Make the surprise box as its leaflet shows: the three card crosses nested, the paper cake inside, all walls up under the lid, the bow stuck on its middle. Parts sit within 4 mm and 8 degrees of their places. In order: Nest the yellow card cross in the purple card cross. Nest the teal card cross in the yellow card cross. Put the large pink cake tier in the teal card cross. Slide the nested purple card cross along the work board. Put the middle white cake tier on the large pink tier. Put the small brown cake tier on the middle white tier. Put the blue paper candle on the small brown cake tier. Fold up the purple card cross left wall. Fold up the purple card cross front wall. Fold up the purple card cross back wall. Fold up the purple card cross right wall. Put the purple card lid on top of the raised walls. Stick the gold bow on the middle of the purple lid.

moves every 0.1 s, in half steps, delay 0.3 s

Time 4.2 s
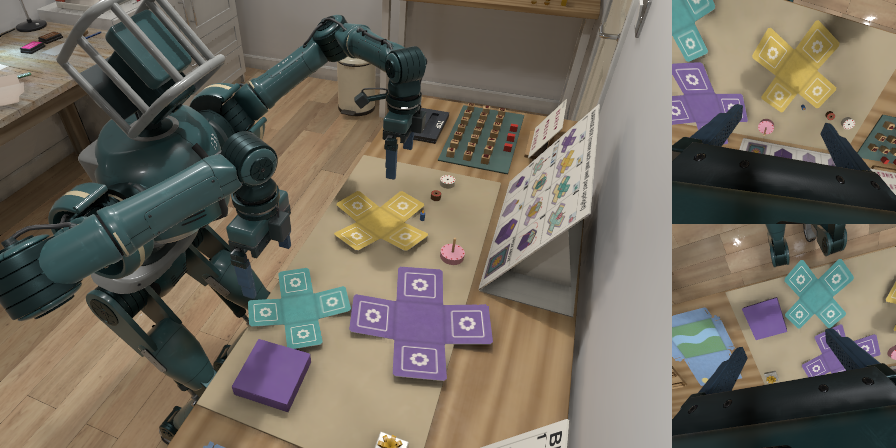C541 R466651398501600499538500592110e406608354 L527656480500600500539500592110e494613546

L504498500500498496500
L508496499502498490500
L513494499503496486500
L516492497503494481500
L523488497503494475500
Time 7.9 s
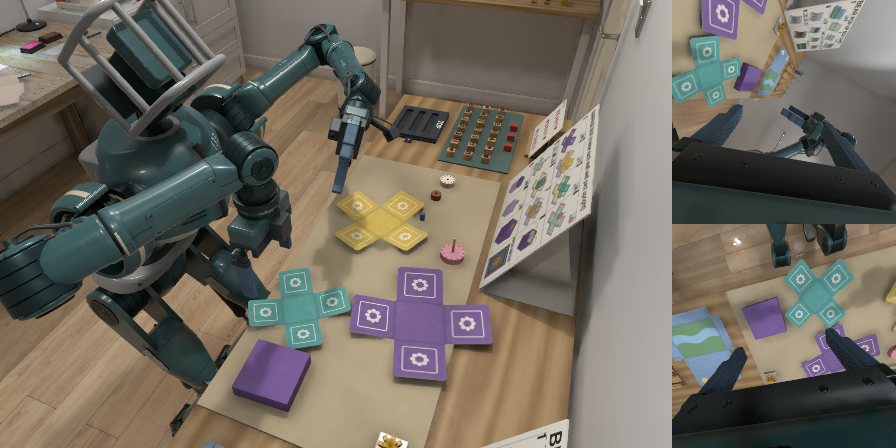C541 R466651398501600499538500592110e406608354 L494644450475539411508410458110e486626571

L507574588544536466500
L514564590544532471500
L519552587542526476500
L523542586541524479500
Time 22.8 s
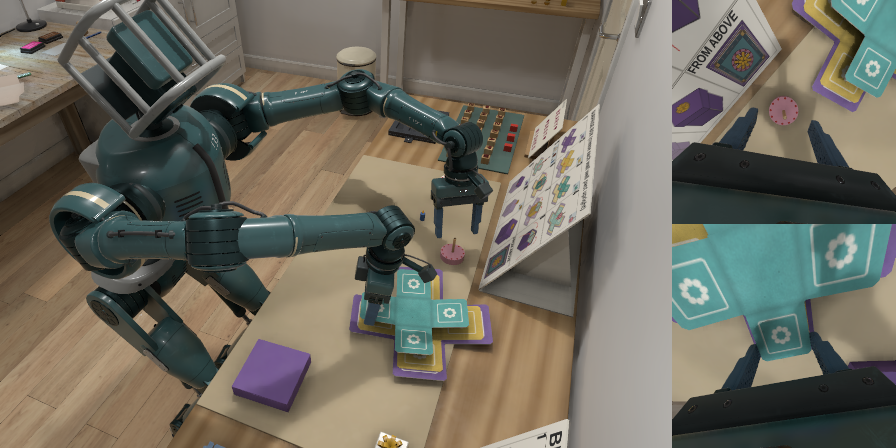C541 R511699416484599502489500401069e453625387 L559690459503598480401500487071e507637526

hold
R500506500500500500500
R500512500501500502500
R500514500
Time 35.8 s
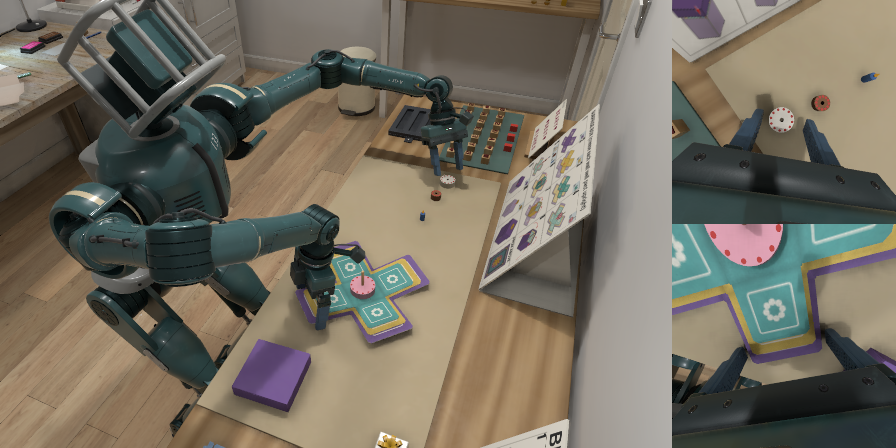C541 R479706423487599495538500408110e443618374 L567697528516591461407500462057e488644575

R499484498500500500495
R496468495502500499482
R491462489503500497500
R489466483502500495476
R488474481501500493500
R488476481501500493479
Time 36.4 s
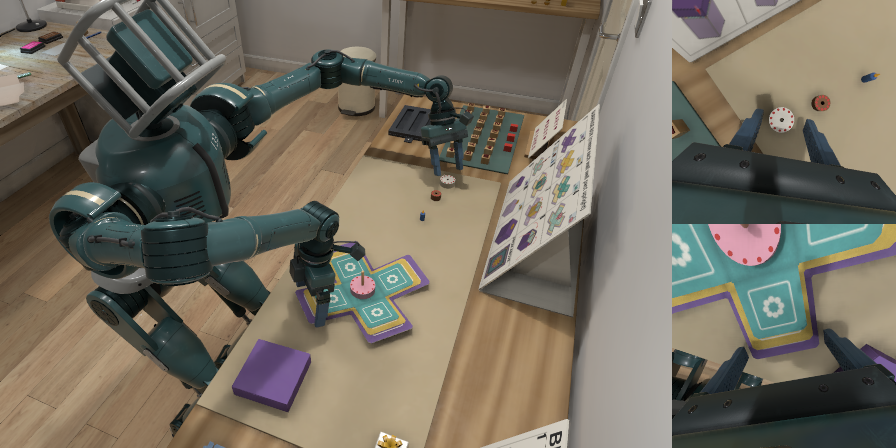C541 R478703423488599495538500408101e441616373 L567698528516591461407500462057e488644575

R487480479504500494500
R487482479504500494479
R486484482502500495500
R488484481501500493480
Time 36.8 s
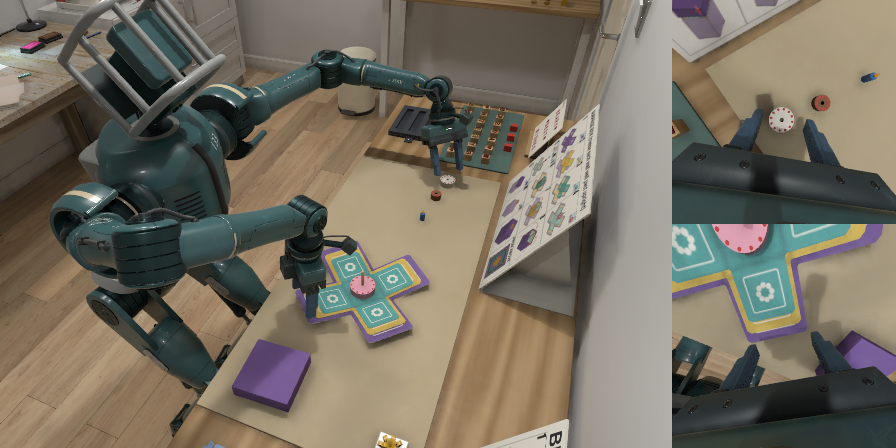C541 R476696419493600497538500408068e434613368 L567698528516591461407500462057e488644575

R487486479501500493500
R487488479504500494480e464494481
R488490481504500494500
R488492481502500495475 L500504500
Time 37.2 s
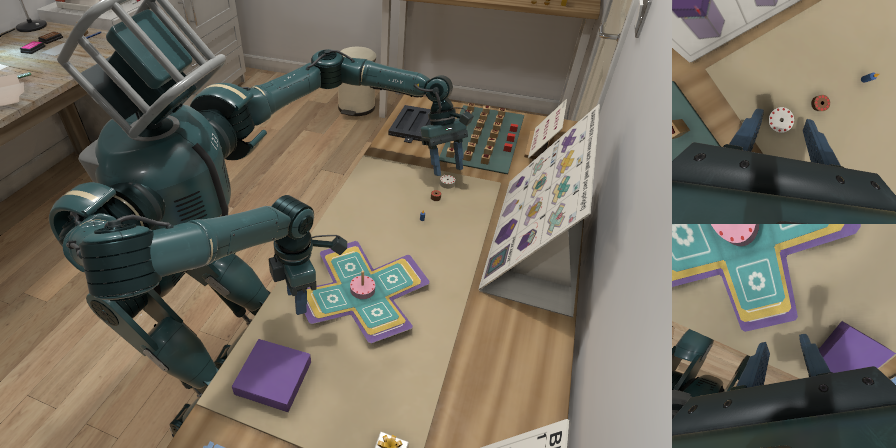C541 R473693415498600499538500408039e427612363 L567698528516591461407500462057e488644575

R486496482502500495500 L500520500
R488502481502500495500 L502538499
R490510487502500495500 L502540499
R494514492 L500532500
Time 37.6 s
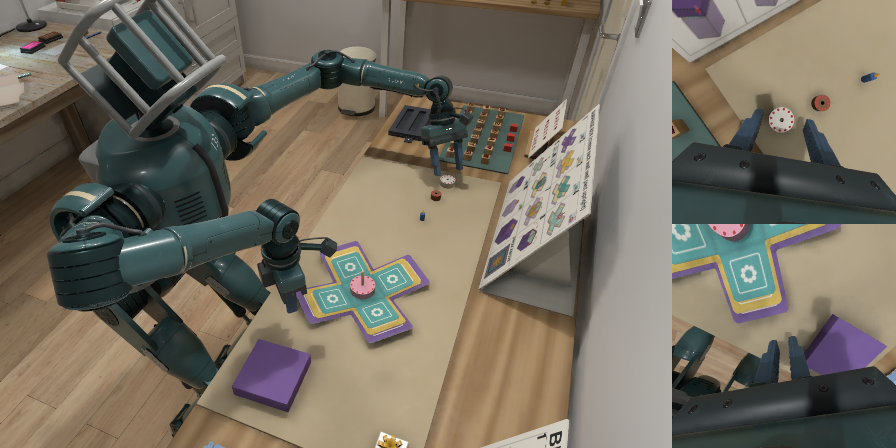C541 R470690410502600501538500408010e419611359 L567698528516591461407500462057e488644575

R496510495 L500518500
hold
L500500500
L500498500500500500480
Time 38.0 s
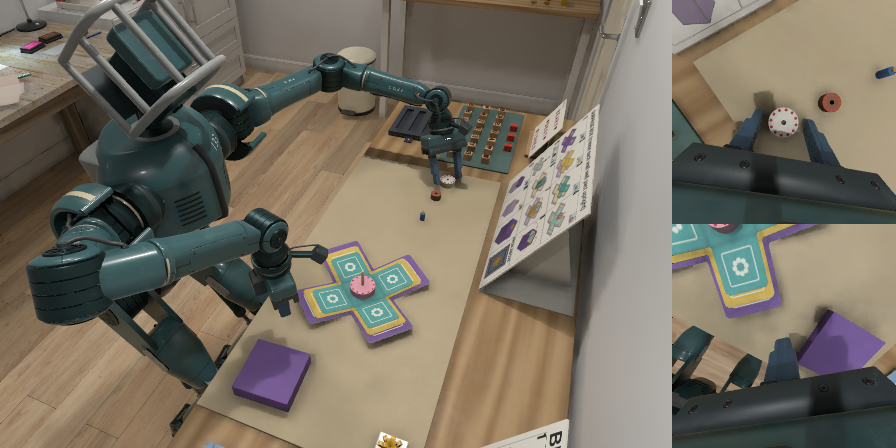C541 R468692407506600503538500408000e415613355 L567705528515591461407500462057e488646574

hold
hold
L500500500
hold
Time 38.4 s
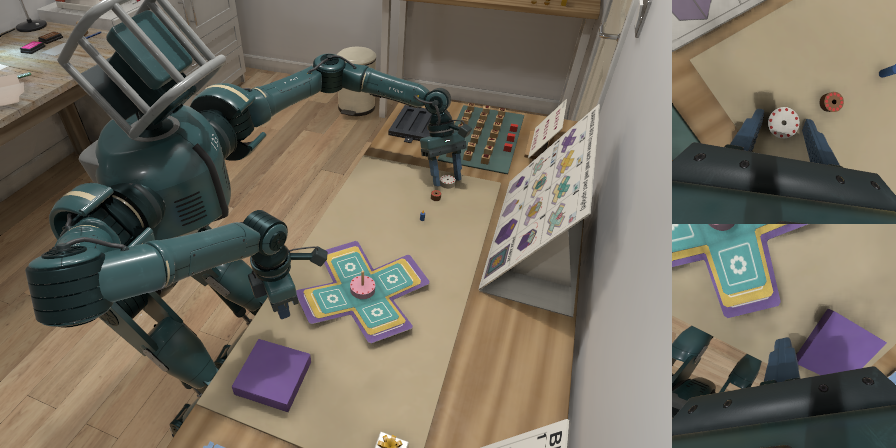C541 R468692407506600503538500408000e415613355 L567706528515591461407500462051e488647574

hold
L500498500500500500497
L500486500
L500472500
L500468500
L500470500
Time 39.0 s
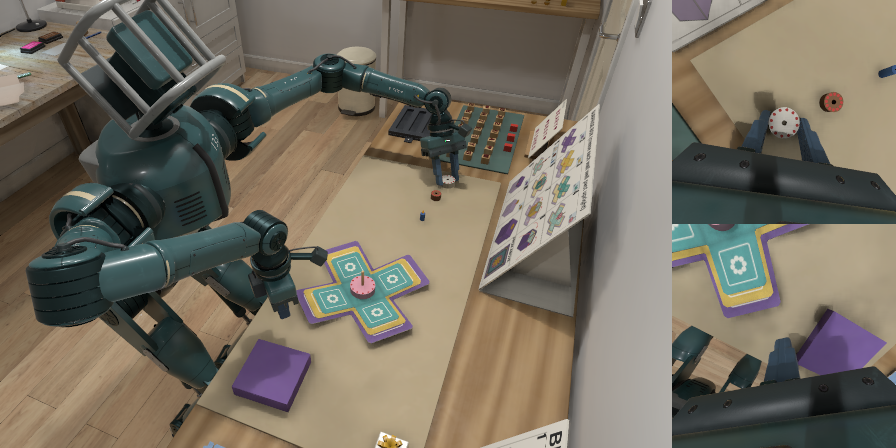C541 R468692407506600503538500408000e415613355 L567706528515591461407500462039e488647574

L500482500
hold
hold
L490488482
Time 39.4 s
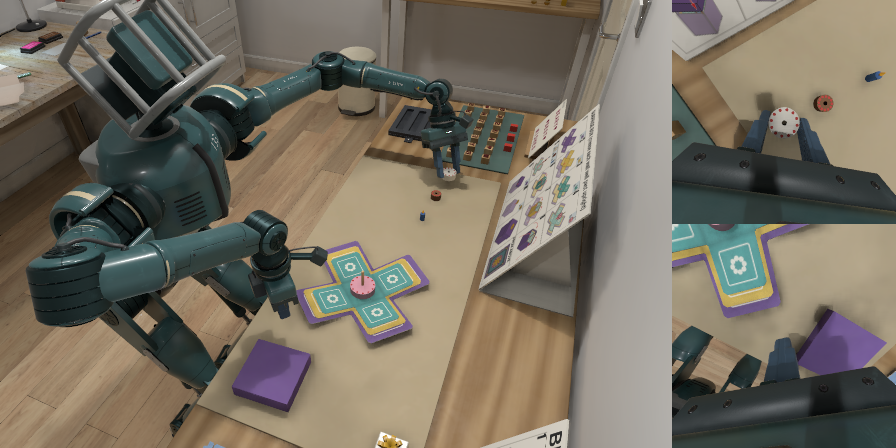C541 R468692407506600503538500408000e415613355 L567699528516591461407500462039e488645574

L478476464
L463470442
L451474425
L445476415
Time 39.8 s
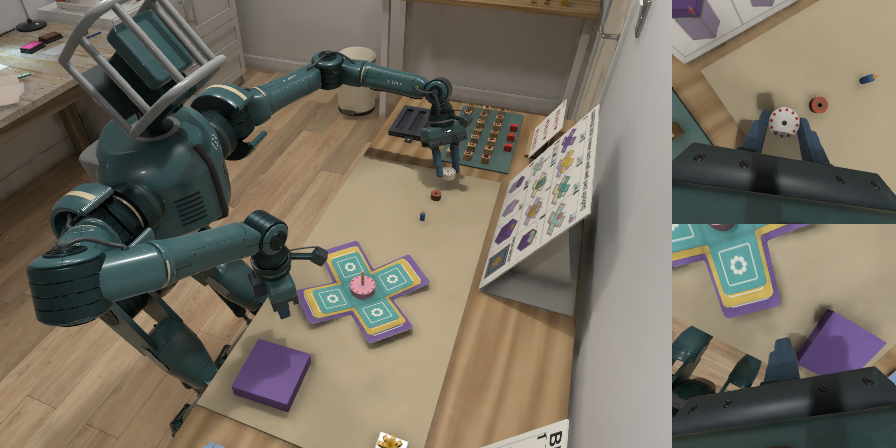C541 R468692407506600503538500408000e415613355 L566697525516591461407500462039e488645575

L443480411
L442482409
L442484407e513484484
L442486409e517480478
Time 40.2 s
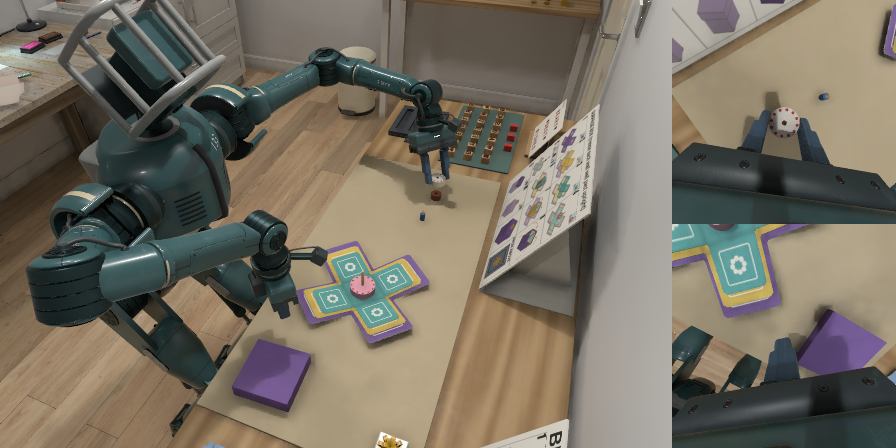C541 R468692407506600503538500408000e415613355 L555692509516591462407500462039e486643576

L442488409e519476473
L443490411
L442488409
L442490409
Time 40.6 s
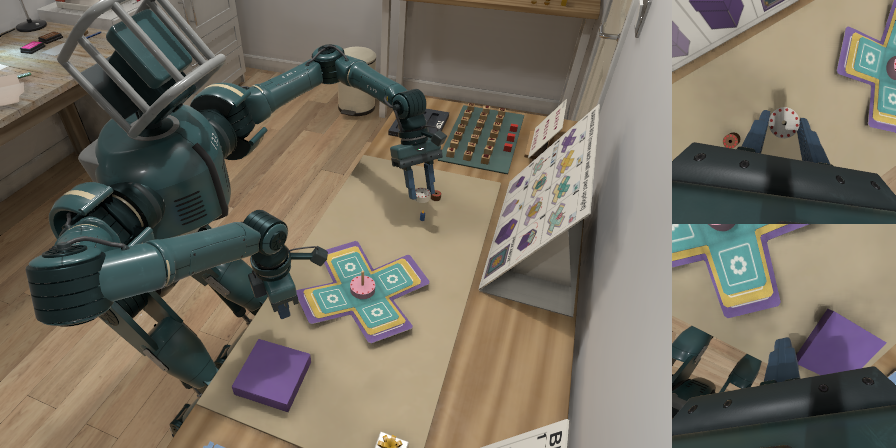C541 R468692407506600503538500408000e415613355 L542688489516591462407500462039e489640572

L442492409
L442494409
L442494409e526472433
L442496409e523470425
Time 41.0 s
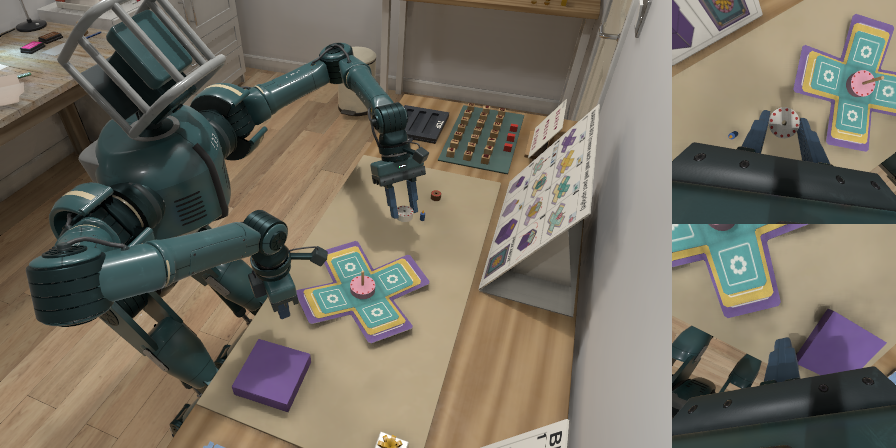C541 R468692407506600502538500408000e415613355 L530686470516591462407500462039e495635563

L442498409e521474420
L444504413
L446508418
L459514439
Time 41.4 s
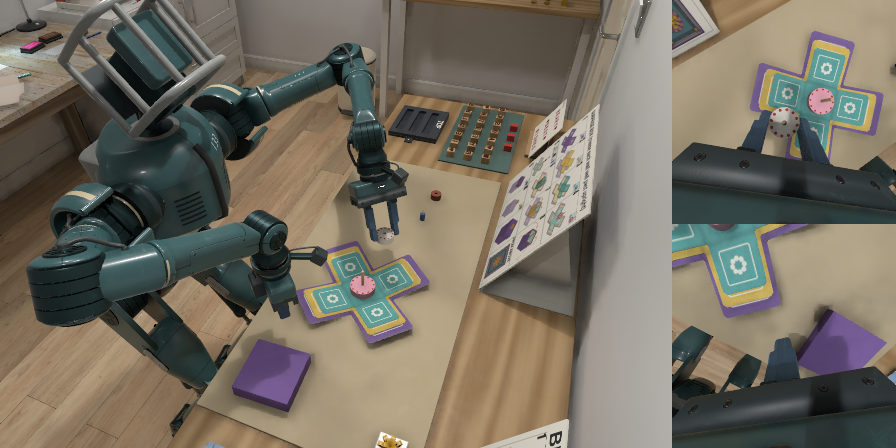C541 R468692407506600502538500408000e415613355 L517685450515591462407500462039e501629548

L473516457
L487510479
L496504495
hold
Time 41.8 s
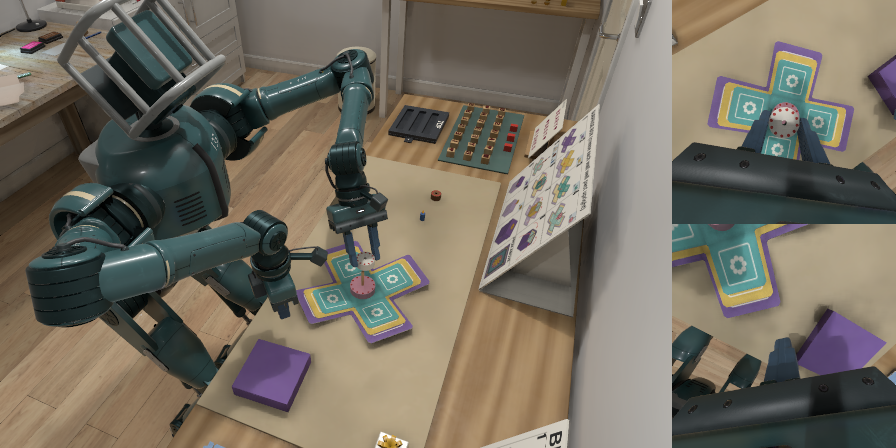C541 R468692407506600502538500408000e415613355 L507688434515591462407500462039e504627531

hold
L503502501
L503506503
L503508503
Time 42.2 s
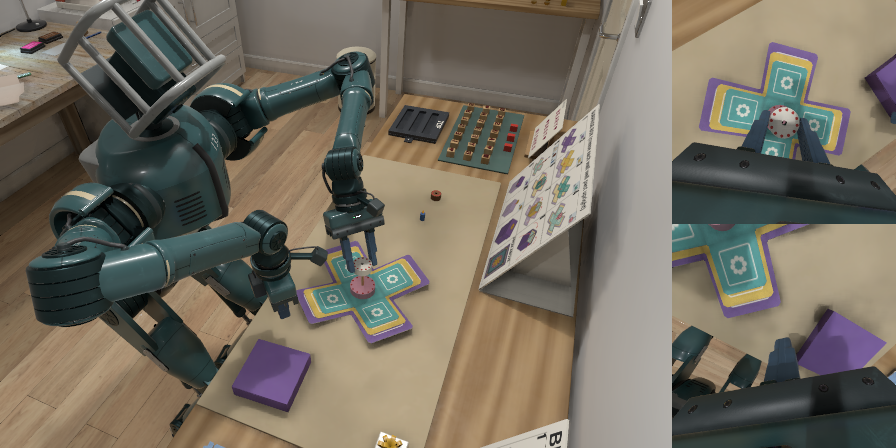C541 R468692407506600503538500408000e415613355 L506689433515591461407500462039e504627528

L501510502
L500512500
L500512500
hold
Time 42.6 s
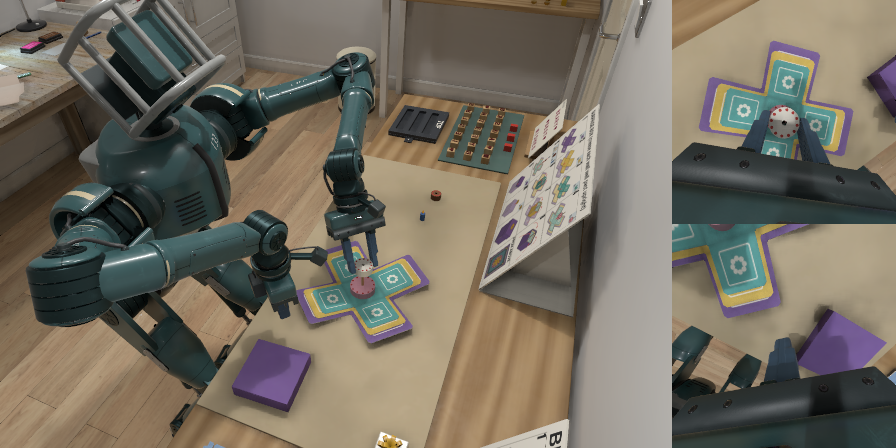C541 R468692407506600503538500408000e415613355 L506690433515591461407500462039e504628529

hold
hold
hold
hold
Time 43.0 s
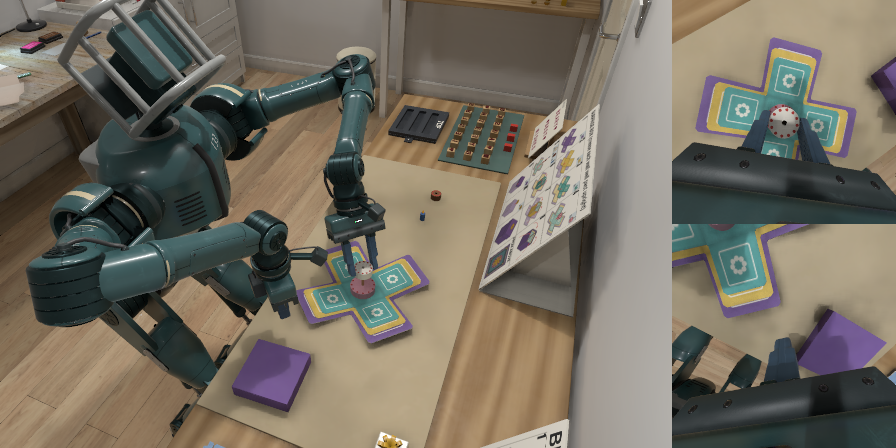C541 R468692407506600503538500408000e415613355 L506692433515591461407499462039e505629528

L500520500
L500540500
L500544500e504514490
L502534499
L500522500
L500510500499500498513
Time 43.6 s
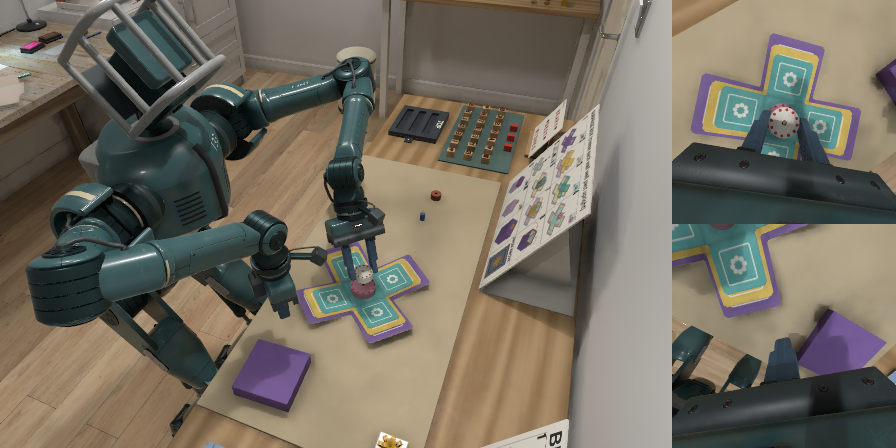C541 R468692407506600503538500408000e415613355 L506696433515591461407499462039e505631528

hold
hold
hold
hold
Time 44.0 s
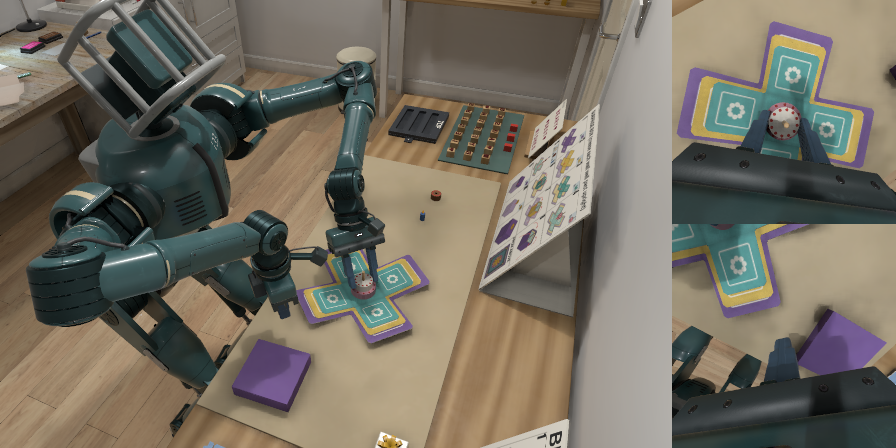C541 R468692407506600503538500408000e415613355 L506701433516591461407500462045e506632527

hold
L500478500500500500492
L501454502
L508434514
L519430531
L536444554
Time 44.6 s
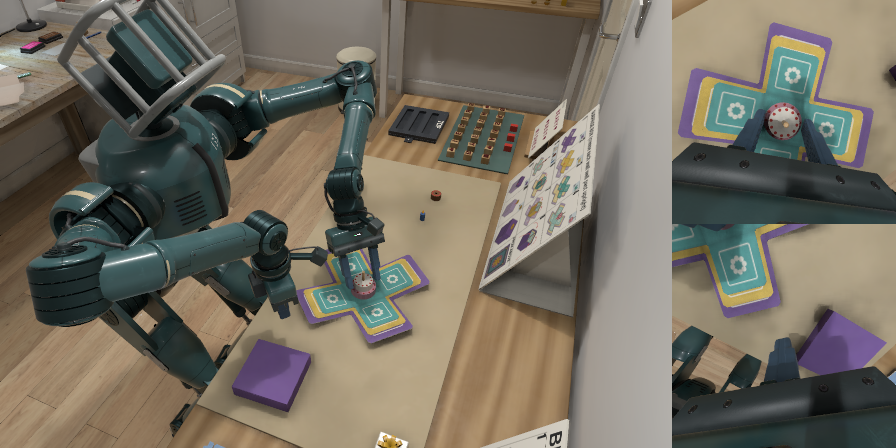C541 R468692407506600503538500408000e415613355 L506699433516591461407500462048e506632527

L548468573
L553486584498500501500e481510584
L553496586e477514584
L553500586
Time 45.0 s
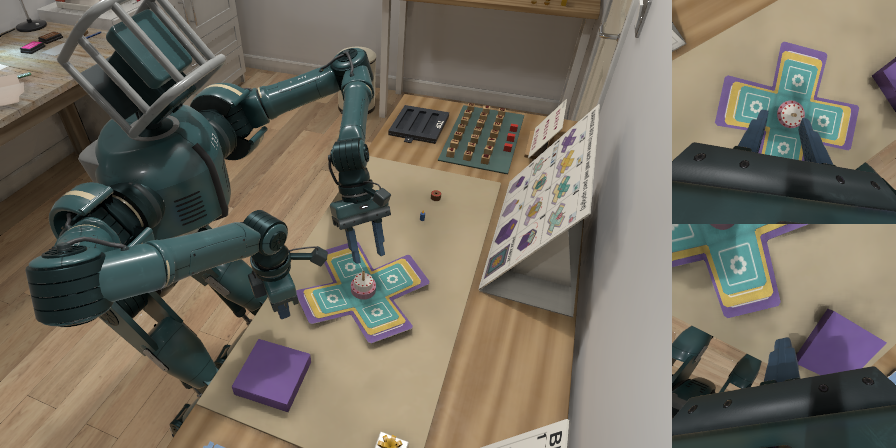C541 R468692407506600503538500408000e415613355 L511686440516591461407500462044e503627536

L555504585
L555506585
L556510587500498500500
L553512586
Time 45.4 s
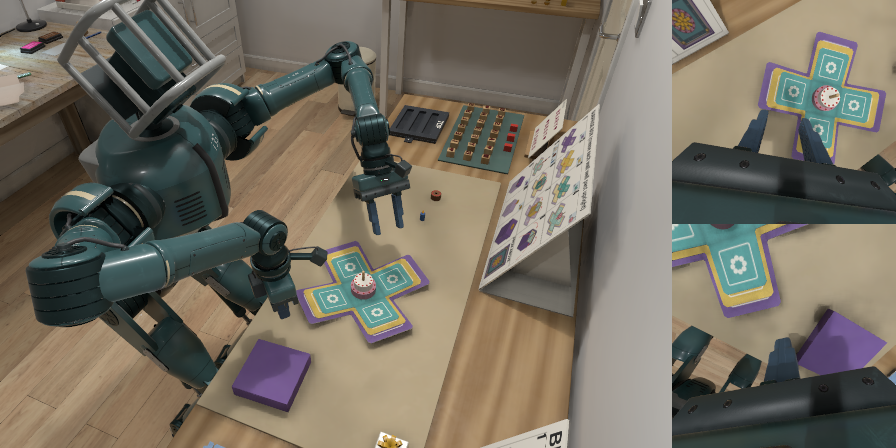C541 R468692407506600503538500408000e415613355 L522684458516590460407500462044e499631554

L553514586499500498500e470516547
L555516585
L555516585
L553520584498500501500
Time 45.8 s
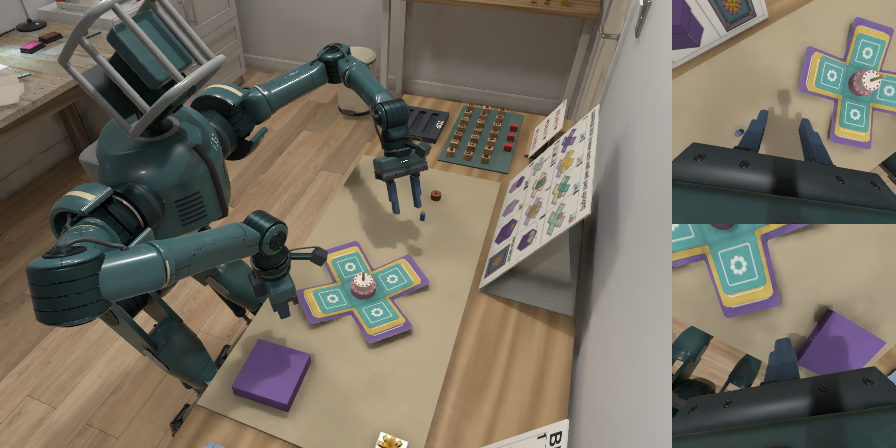C541 R468692407506600503538500408000e415613355 L534686477516590460408500462044e493637567

L553524584
L551528580
L545530572
L534530555
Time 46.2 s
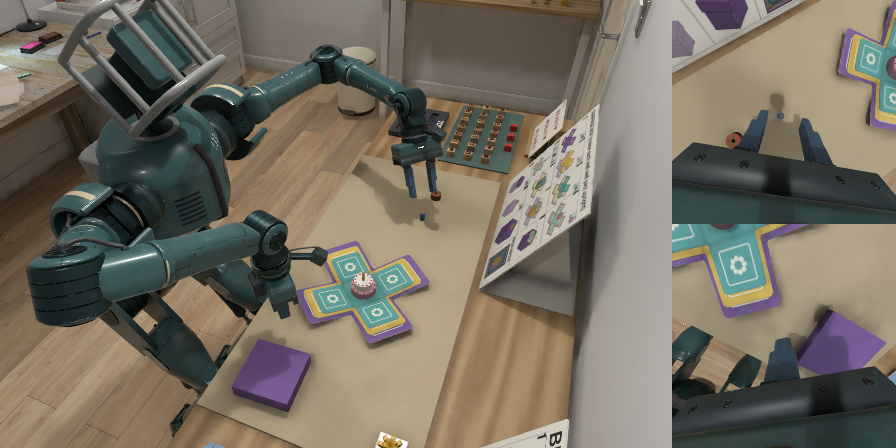C541 R468692407506600503538500408000e415613355 L546689495517590459407500462044e487641575

L521526535
L511516515
L504506505
hold
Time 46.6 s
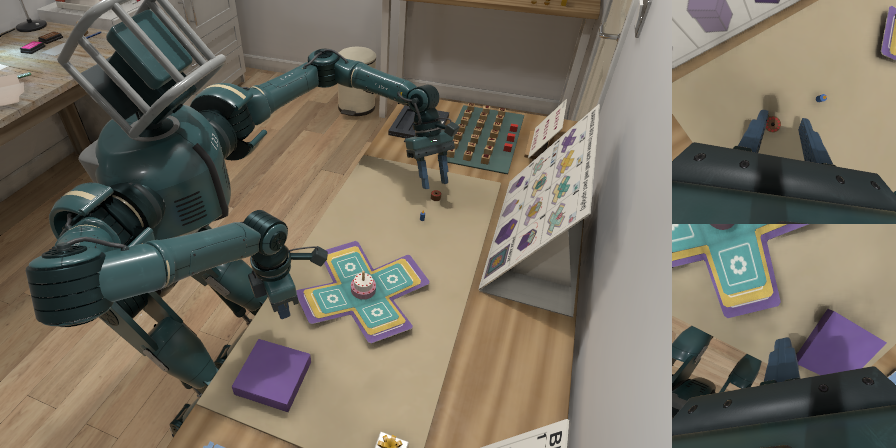C541 R468692407506600503538500408000e415613355 L556696511516589458407499462044e485644577

hold
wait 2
L497498499
hold
hold
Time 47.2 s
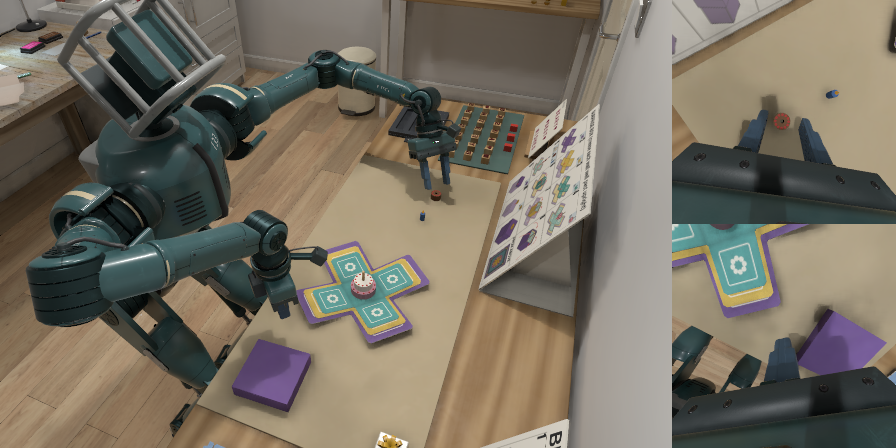C541 R468692407506600503538500408000e415613355 L557698513517589459407500462044e485645577

hold
L500522500
L501540502
L501542502
L498532501
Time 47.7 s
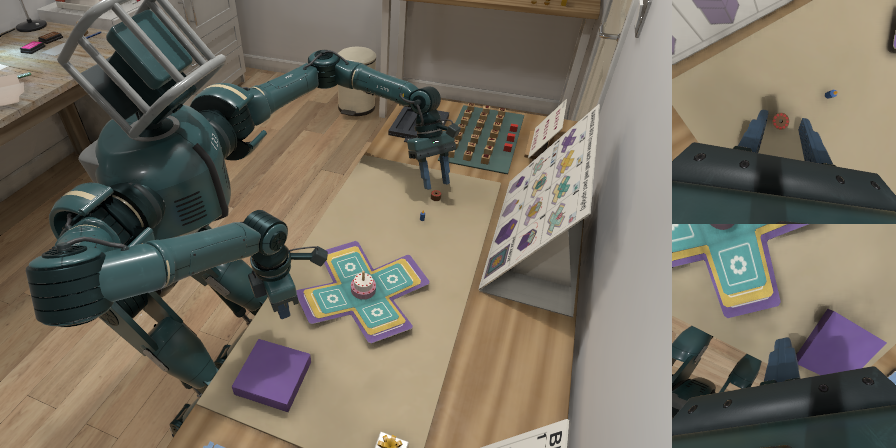C541 R468692407506600503538500408000e415613355 L557697513517589459407500462044e485645577

hold
L500504500
hold
L500500500499500498480
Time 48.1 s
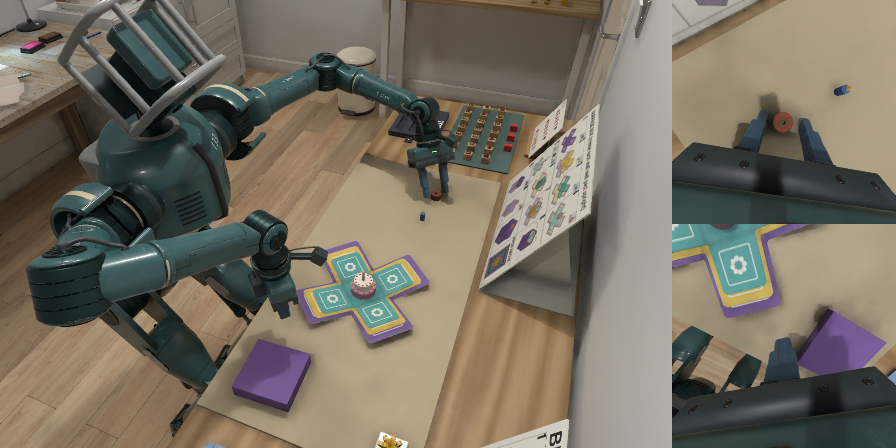C541 R468692407506600503538500408000e415613355 L557705513516589459407499462044e486647577

hold
L500500500
hold
hold
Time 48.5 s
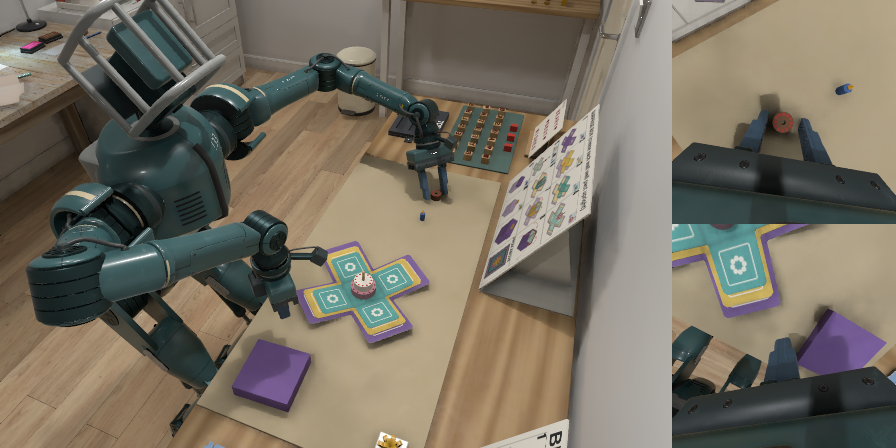C541 R468692407506600503538500408000e415613355 L557706513517589458407500462038e485647577

hold
L500492500501500502497
L500478500e501488497
L500468500e498486501
L500468500e498488501
